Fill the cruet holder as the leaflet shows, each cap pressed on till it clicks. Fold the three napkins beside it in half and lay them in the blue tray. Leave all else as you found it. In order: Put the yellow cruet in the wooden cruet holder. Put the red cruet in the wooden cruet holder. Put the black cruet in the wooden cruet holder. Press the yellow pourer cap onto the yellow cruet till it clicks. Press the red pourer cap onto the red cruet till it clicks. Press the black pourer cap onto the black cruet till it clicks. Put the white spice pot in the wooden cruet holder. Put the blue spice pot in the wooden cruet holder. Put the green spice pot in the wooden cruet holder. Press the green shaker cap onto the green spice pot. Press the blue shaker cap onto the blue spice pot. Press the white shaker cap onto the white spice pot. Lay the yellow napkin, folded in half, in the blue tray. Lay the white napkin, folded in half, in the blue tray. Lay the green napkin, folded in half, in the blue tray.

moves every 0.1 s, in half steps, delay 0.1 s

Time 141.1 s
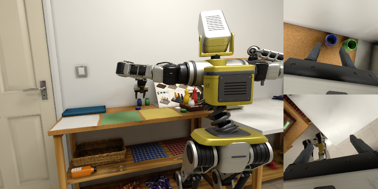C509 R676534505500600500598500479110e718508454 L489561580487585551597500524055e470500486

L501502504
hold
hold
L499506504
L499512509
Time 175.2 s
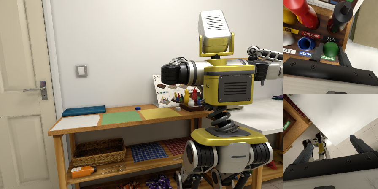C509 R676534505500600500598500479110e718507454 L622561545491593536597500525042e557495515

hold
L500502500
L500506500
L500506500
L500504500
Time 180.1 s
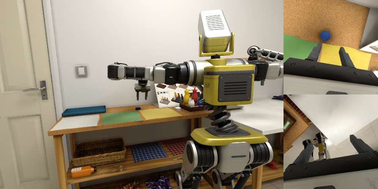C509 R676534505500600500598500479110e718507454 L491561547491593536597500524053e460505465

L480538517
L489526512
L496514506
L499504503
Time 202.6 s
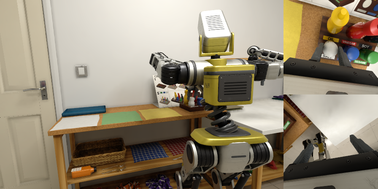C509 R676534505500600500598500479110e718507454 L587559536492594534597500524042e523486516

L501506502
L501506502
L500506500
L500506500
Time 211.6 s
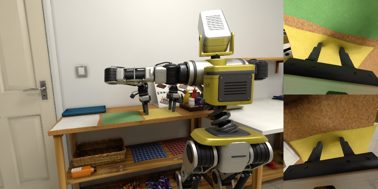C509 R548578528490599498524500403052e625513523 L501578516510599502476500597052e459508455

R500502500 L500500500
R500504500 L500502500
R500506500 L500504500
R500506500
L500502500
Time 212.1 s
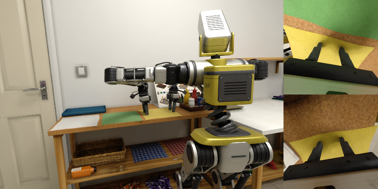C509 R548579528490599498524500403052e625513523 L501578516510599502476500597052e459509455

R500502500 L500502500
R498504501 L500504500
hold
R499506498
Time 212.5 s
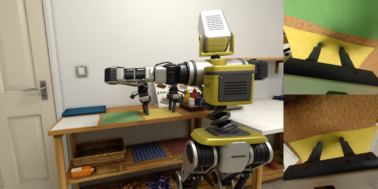C509 R548579528490599498524500403052e625513523 L501579516510599502476500597052e459509455

L500504500
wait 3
R498506501500500500497 L500504500500500500497
hold
R498506501500500500497 L500504500500500500497
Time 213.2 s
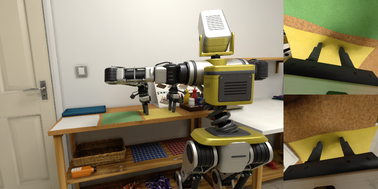C509 R548579528490599498524500403050e625513523 L501579516510599503476500597049e459509455

R500506500500500500497
L500504500500500500497
R500506500500500500497
L500504500500500500497
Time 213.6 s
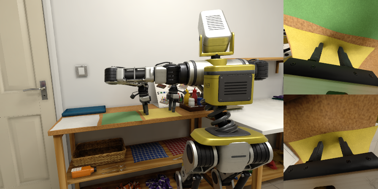C509 R548579528490600498524500403047e625513523 L501579516510599503476500597045e459509455

R500506500500500500497
L498504501500500500497
R500508500500500500497
L498504501499500498497
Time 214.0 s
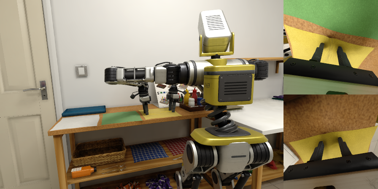C509 R548579528490600498524500403041e625513523 L501579516510599503476500597040e459509455

R500506500500500500497
L500506500500500500497
R500506500500500500497 L500504500
L500504500500500500497
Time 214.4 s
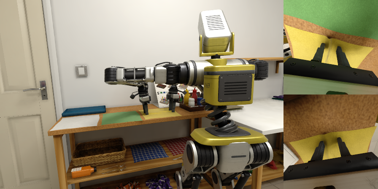C509 R548579527490600498524500403037e625513523 L501579516510599503476500597035e459509455

R499508503500500500497
L500504500500500500497
R500506500501500502497
L498506501500500500497
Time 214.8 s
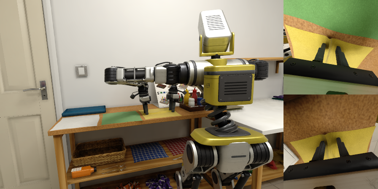C509 R548579527491600498524500403035e624513523 L502579516510599503476500597031e459509455

R501506502500500500497
L498504501500500500497
R499508503500500500497
L499504503500500500497
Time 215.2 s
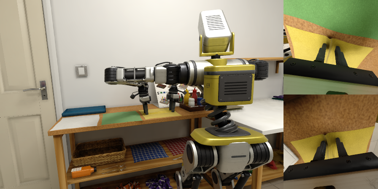C509 R548579527490599497524500403031e625513523 L501579516510599503476500597026e459509455

R501506502500500500497
L500506500500500500497
R501508502500500500497
L500504500500500500497
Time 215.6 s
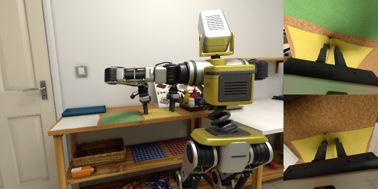C509 R548579528490599497524500403025e625513523 L501579516510599503476500597022e459509455

R500508500500500500497
L498504501499500498497
R500506500500500500497
L498506501500500500497
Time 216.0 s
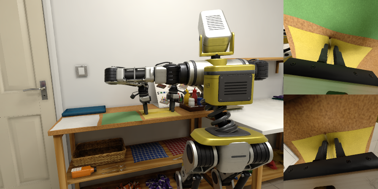C509 R548579527490599498524500403021e625513523 L501579516510599503476500597017e459509455

R501508502500500500497
L500504500500500500497
R501506502500500500497
L500506500500500500497
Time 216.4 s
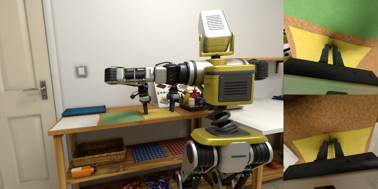C509 R548579527489599497524500403017e625513523 L502579516510599503476500597013e459509455

R501508502500500500497
L498506501498500501497
R500508500499500498497
L499504503500500500497
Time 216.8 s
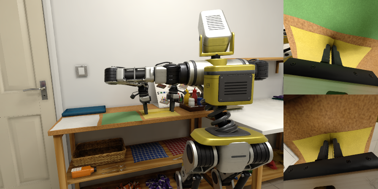C509 R548579527489599498524500403015e625513523 L502579516510599502476500597007e459509455

R500506500500500500497 L499506503
hold
R502508499500500500497
hold
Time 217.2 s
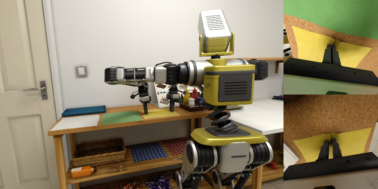C509 R548579528489599498524501403011e625513523 L502579516510599502476500597002e459509455

R502508499499500498497 L499504503
hold
L499506503
hold
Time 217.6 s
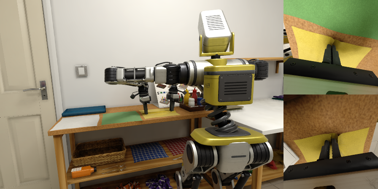C509 R548579528489599498524501403009e625513523 L502579516510600502476500597002e459509455

hold
hold
hold
hold
R501510497
L499504503
R501508497
L499506503
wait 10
R501508497497500499497 L499506503500500500497
hold
R502510499
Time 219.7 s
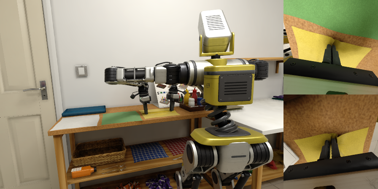C509 R548579528489599498524500403007e625513523 L502579516510600502476500597002e459509455

hold
R502510499499500498497
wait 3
R500506500 L499500503
R500500500 L499496503
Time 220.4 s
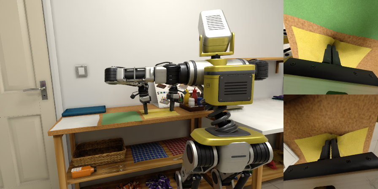C509 R548579528489599498524500403006e625513523 L502579516510600502476500597002e459509455

R502492499 L499488503
R502482499 L498480501
R500480500500500500497 L500476500
R501478502 L500478500
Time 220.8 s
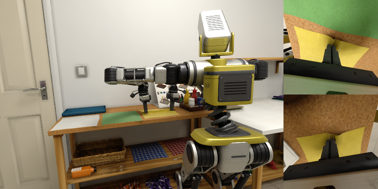C509 R548576527490599497524500403002e625512523 L501576516510599502476500597002e459508455

R502478499 L500478500
R502478499 L500478500
R500482500 L500482500
R501484502 L500484500
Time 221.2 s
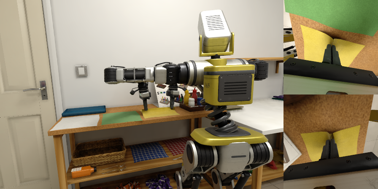C509 R548572527490599497524500403002e625510523 L502571516510599502476500597002e458508454

R500488500 L500488500
R500492500 L500492500
hold
hold
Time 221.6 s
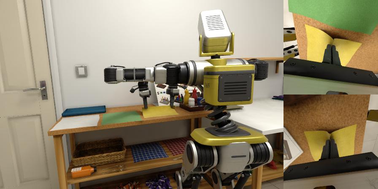C509 R548569528490599497524500403002e625508523 L502568516510599502476500597002e458508454

hold
R500492500 L498494501
R500484500 L498484501
R502472499 L500472500
R502466499 L500466500
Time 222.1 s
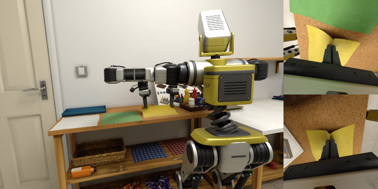C509 R548567528490599497524500403002e626507523 L501566516510599502476500597002e458507454

R502464499 L499464498
R500464500 L497464499
R501462502 L500464500
R501462502 L498464501
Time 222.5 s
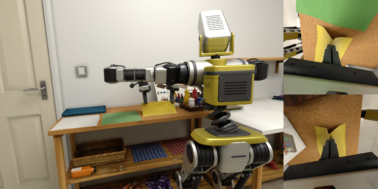C509 R548559527490599497524500403002e626502523 L501558516510599502476500597002e458507454

R500462500 L498464501500500500500
R502464499 L498464501
R502462499 L500464500
R503462501 L500464500
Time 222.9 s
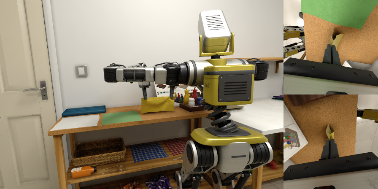C509 R548552527490599497524500403002e626499523 L501551516510599503476500597002e458506454

R503464501 L500462500
R500464500 L498464501
R500468500 L497468499
R500472500 L497474499
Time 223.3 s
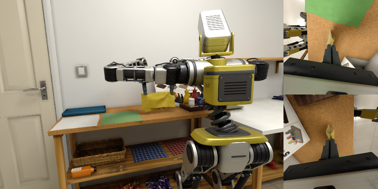C509 R548543528490599497524500403002e625494522 L501543516510599503476500597002e459504455

R503480501 L500480500
R503488501 L500488500
R503494501 L498494501
hold
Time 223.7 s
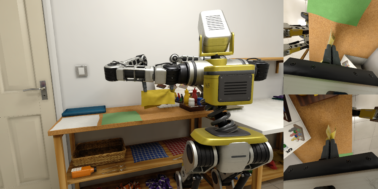C509 R548539528490599497524500403002e625493521 L501539516510599503476500597002e459503456

hold
hold
hold
hold
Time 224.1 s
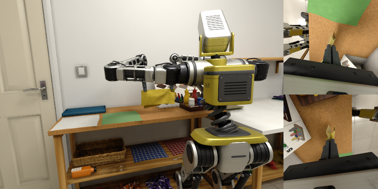C509 R548539528490599497524500403002e625493521 L501539516510599503476500597002e459503456

hold
hold
hold
hold
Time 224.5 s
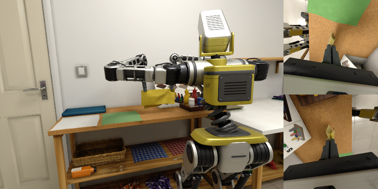C509 R548539528490599497524500403002e625493521 L501539516510599503476500597002e459503456

hold
hold
hold
hold
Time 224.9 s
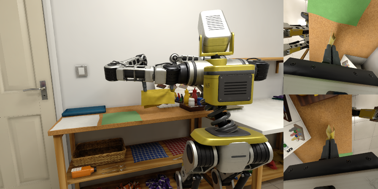C509 R548539528490599497524500403002e625493521 L501539516510599503476500597002e459503456

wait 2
R500502500 L500502500
hold
L500502500
R500500500
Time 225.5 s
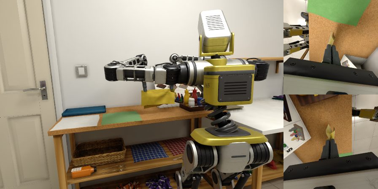C509 R548539528490599497524500403002e625493521 L501539516510599503476500597002e459503456

hold
hold
hold
B498500504
L500500500 B493500513
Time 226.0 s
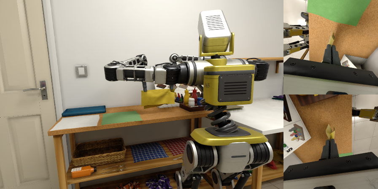C509 R548539527490599497524500403002e625493521 L501539516510599502476500597002e459503455

B487500524
B480499534
R497500499 B475499544
L499500496 B470499553
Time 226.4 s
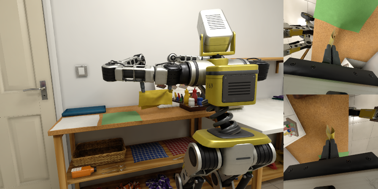C509 R541539518490599496532500405002e617493517 L496539503510599503468500595002e458503435

B466498561
B462498567
R501498497 B460497573
B458497577
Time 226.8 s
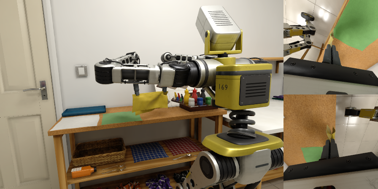C509 R529539492491599495549500413002e602493505 L487539469509599505451500587002e463504394

R500500500500498500500 B456497579
L499498498 B455497580
B455496580
B457496578
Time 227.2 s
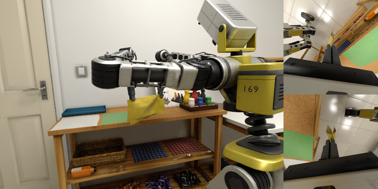C509 R520539458493599493569500427002e589493487 L485539425508599507432500573002e480504346

B459497575
B461498570
B464498563
L501500502 B469498556
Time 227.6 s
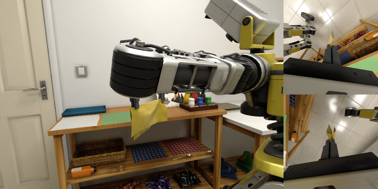C509 R519539429494599492582500442002e582493473 L491539390506599509419500558002e498504316

B474499548
B479499539
R501500502 B484500528
L499500503 B490500517
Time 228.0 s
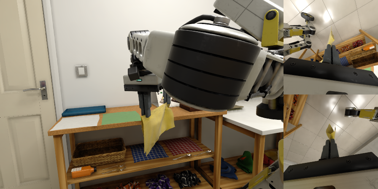C509 R523539407496599491589500455002e578493460 L501539364505599509411500546002e518504293

R499500504 L499500504 B496500508
B502500507
B506500515
B509500527
